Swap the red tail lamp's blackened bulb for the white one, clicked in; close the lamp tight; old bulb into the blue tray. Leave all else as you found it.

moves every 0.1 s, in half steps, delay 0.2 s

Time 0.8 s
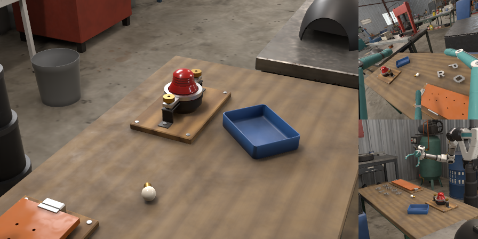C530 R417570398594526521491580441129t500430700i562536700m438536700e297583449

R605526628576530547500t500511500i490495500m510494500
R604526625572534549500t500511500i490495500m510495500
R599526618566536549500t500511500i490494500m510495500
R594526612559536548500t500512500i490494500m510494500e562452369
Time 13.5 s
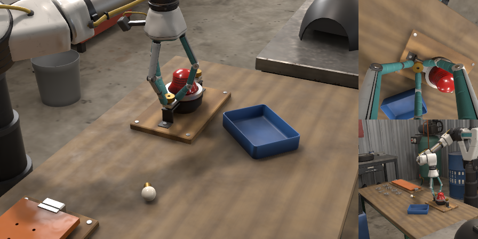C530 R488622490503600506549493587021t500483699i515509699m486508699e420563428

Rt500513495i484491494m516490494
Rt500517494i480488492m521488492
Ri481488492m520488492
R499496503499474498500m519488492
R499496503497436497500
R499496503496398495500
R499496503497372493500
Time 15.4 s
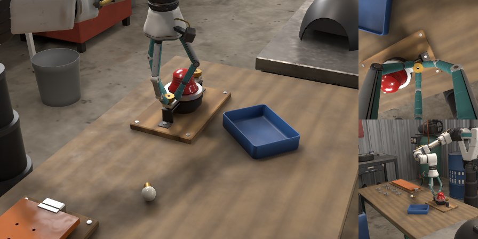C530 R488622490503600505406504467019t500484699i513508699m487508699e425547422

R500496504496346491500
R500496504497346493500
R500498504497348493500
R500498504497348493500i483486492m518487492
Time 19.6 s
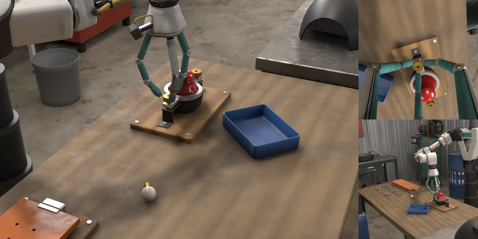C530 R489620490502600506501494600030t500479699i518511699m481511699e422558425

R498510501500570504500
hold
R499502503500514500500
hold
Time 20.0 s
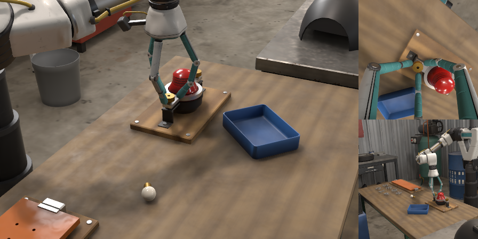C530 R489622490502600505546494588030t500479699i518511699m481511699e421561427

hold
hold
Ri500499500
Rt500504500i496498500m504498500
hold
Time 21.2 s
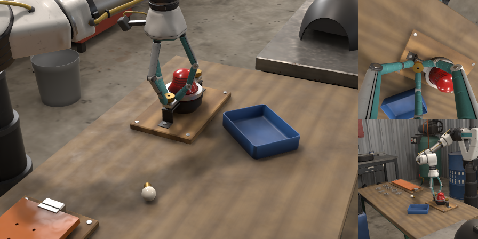C530 R489622490503600505549494587020t500483699i514508699m486508699e421562427

R497496503498436496500
R497496503498398495500m520490492
R499496503497372493500
R499496503496358491500
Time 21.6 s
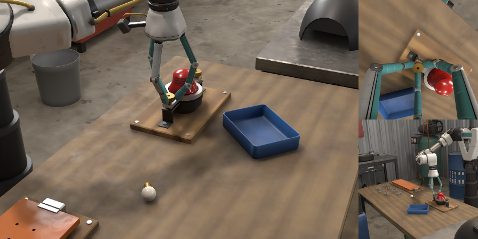C530 R488622490503600506524494597019t500484698i513509699m485507699e421560426

R499496503496352491500
R499496503496350491500
R499496503494348492500i482487492m521491492
R499496503496348491500
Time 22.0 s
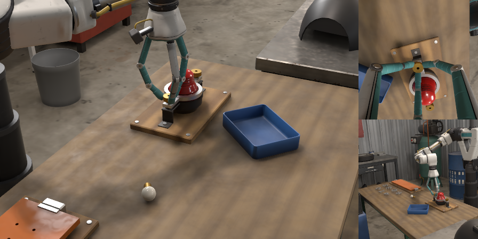C530 R488622490503600506448497585019t500484698i512509699m485508699e423554424

R499496503496348491500
R499496503496348491500t500513496i484487493m519491493
R499496503496348491500t500509497i489490495m514493495
R500496504496348491500
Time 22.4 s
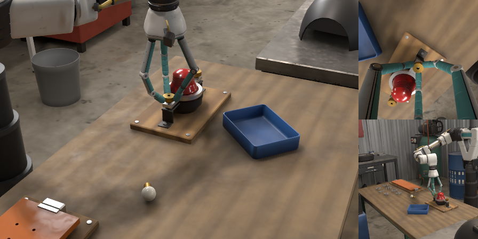C530 R488622490503600506402501519019t500484698i512509699m486509699e424549422

R499496503496348491500
R499496503496346491500
R499496503496346491500t500510497i487490495
R500496504496348491500m513493495
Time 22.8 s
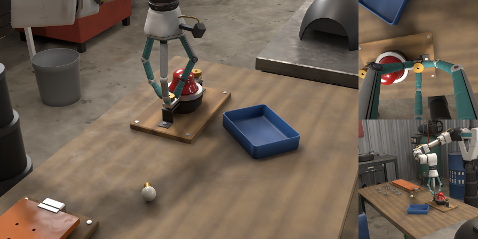C530 R488622490503600505421505439020t500483698i513508699m486509699e426545421

R500496504496348491500
R500496504496348491500m514493495
R500496504497348493500
R500496504497348493500
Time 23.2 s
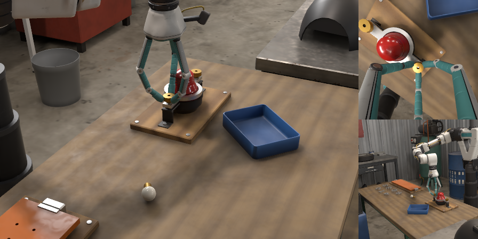C530 R488622490503600505503505400020t500484698i513509699m486509699e427541421

R500496504497348493500t500512497i485488494m516491494
R498496505497346493500t500513496i483487493m518490493
R497496503496348491500t500514495i482486492m520489492
R497496503497380493500
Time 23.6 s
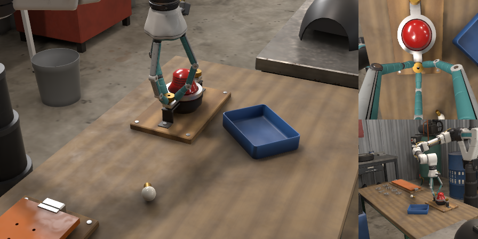C530 R489622490502600505569502428019t500484699i513509699m486509699e428538421

R497496503498426496500
Rt500511497i486488494m515491494
Rt500510497i487488494
Rt500512496i485487493m517490493
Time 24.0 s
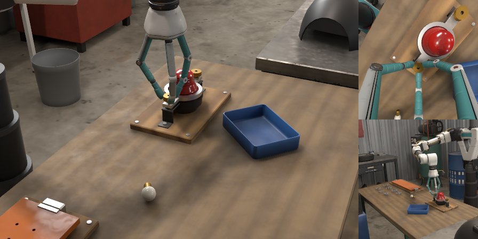C530 R489622490502600505596499472019t500484698i513509699m486509699e428536421

Rt500514495i482486492m519489492
hold
Rt500509497i488491495m513493495
Rt500502499i497498499m503498499
R497492503500510500500t500499500i501500500m499500500
R499488503501536502500t500498500i502500500m499501500
R499484503502568504500t500498500i502500500m499501500
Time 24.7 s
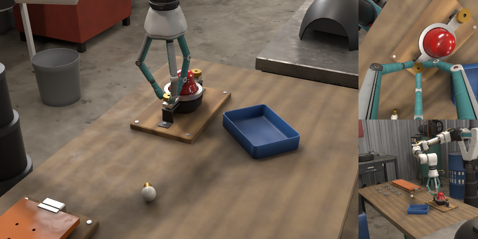C530 R488622490502600505596499473021t500483698i513510699m485509699e428536421

R499488503502606505500t500498500
R499494503501634508500i501501500
R499498503501650508500i502501500m499500500
R499498503501656508500t500499501i503501500m498500500
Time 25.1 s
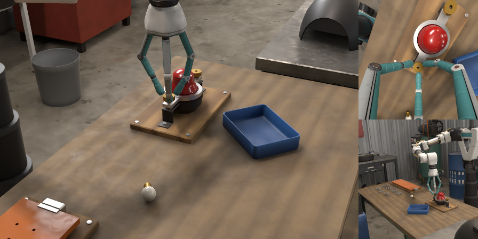C530 R488620490502600505578501438025t500481698i516510699m484511699e428537420

R499498503501660508500t500498501
R499498503501660506500
R499498503501660506500m499500500
R499498503501660506500e494530507
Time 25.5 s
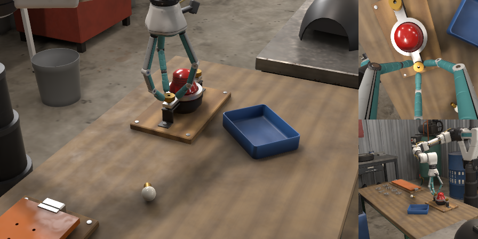C530 R488620490502600504493505400030t500479699i518511699m482511699e428540421

R499498503501660506500
R499498503501660506500
R499498503501662506500
R499498503500662504500
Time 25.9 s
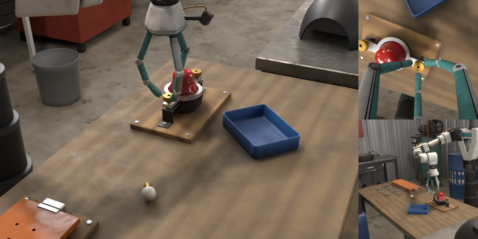C530 R488620490502600504419503442030t500479699i519511699m481511699e427544422

R499498503498662505500
R500498504498660505500
R498498505500660504500
R499498503499660503500
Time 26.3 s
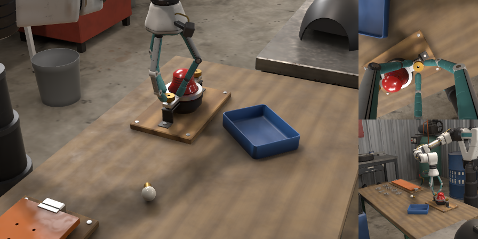C530 R488620490501600502401501516030t500479699i519511699m481511699e426548424

R499498503499660503500
R499498503499660503500
R499498503499662503500
R499500503499656503500
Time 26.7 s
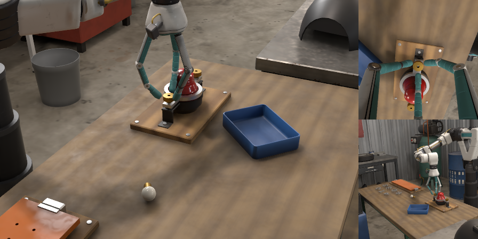C530 R488620490501600501449499586030t500479699i519511699m481511699e426553426

R499506503499638503500
R499510503498610501500
R499510503498570501500
hold
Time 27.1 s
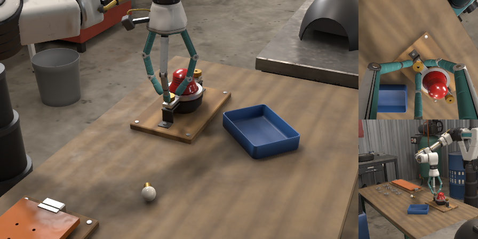C530 R488621490500600501535499594030t500479699i519511699m481511699e424558429

hold
hold
hold
Rt500501500i499499500m501500500
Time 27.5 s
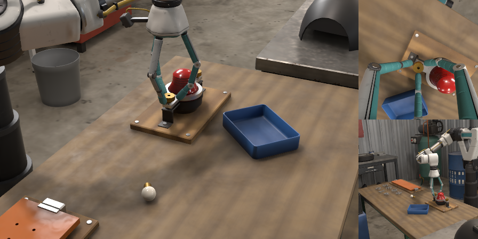C530 R488621490500600500549500587030t500479699i519511699m481511699e424559429

Rt500505500i496497500m504498500
hold
Rt500505500i496497500m504498500
Rt500499500i496498500m504498500
Rt500506498i493496498m506496498
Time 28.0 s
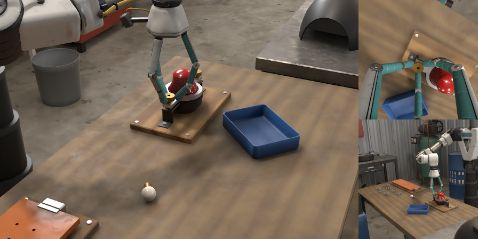C530 R488621490500600500549500587021t500483699i514508700m485508699e424559429

Rt500512495i486492494m514492494
Rt500518494i479488491m520488491
hold
R499498503500472500500t500516495m519489492
R499498503500434500500
R499496503500396500500t500515495
R499496503500370500500i482487492m520492493
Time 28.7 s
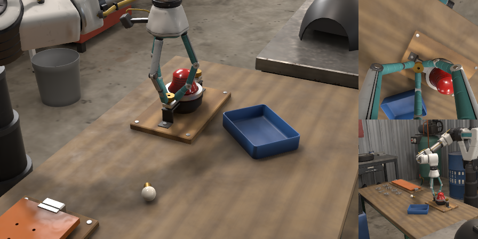C530 R488622490500600500538500593019t500484699i513509699m485507699e424558429

R499496503500354500500t500510497i488490494m515496495
R499498503500346500500
R497498503500344500500
R497498503500344500500i487490495
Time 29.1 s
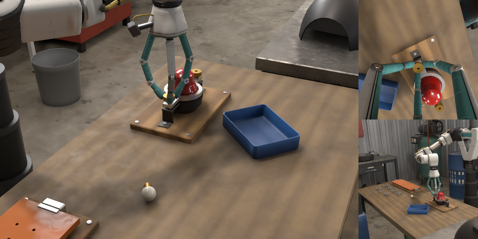C530 R489622490500600500464500593019t500484699i514509699m485507699e426553427

R497498503500344500500
R497496503500342500500
R497498503500342500500t500512496i486489494m517495494
R497498503500342500500t500513496i484488493m519494493
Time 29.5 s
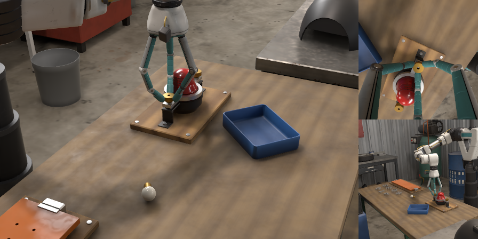C530 R489622490500600500406500534019t500484699i514508699m485507699e428548425

R499498503500342500500t500515495i481487492m521493492
R498498501500342500500i480487491m520492492
R498498501500344500500
R498496501500344500500
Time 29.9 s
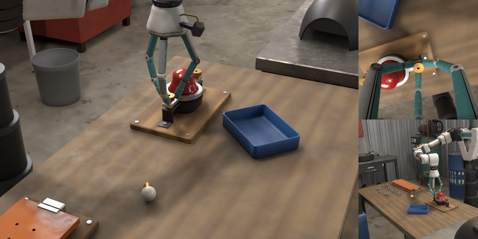C530 R489622490500600500413500450019t500484699i514508699m486508699e429543425

R498498501500344500500
R499498503500342500500
R498498501500342500500
R499498503500342500500
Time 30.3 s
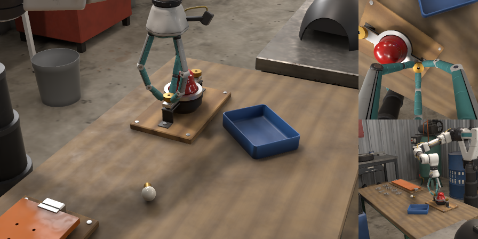C530 R488622490500600500492500400019t500484699i514508699m486508699e430539424

R499498503500344500500
R499498503500344500500
R499496503500378500500
R499492503500424500500
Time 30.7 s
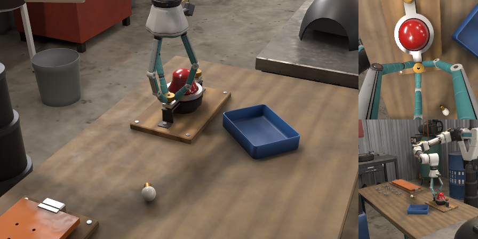C530 R488622490500600500563500422019t500484698i514508699m487508698e431536424

R499490503
R499486503
hold
hold
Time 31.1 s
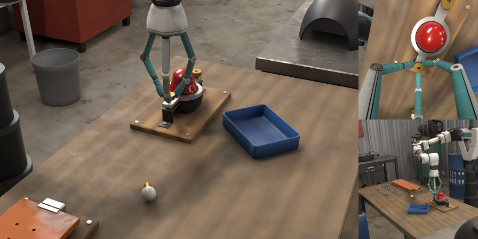C530 R488621490500600500585500447019t500484698i515508699m487508698e431534423

hold
hold
R503490497500508500500
R507482490500520500500
R514482476500542500500
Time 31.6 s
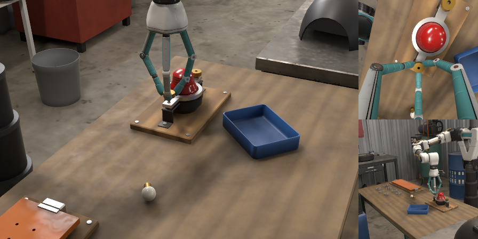C530 R488620490500600500584500446019t500484698i515508699m487508698e431534423

R519490465500564500500
R524502456500586500500
R525514454500598500500
R520532462500598500500
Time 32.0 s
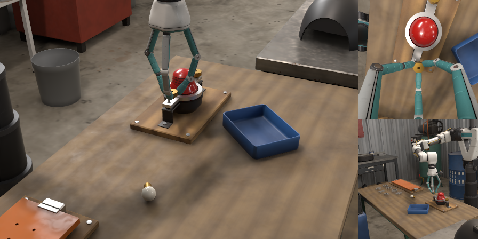C530 R491618485500600500565500424019t500484698i515508699m487508698e430534422

R515548474500590500500
R508558488500578500500
R503560497499566498500i478488491m518490493
R500552500499550498500
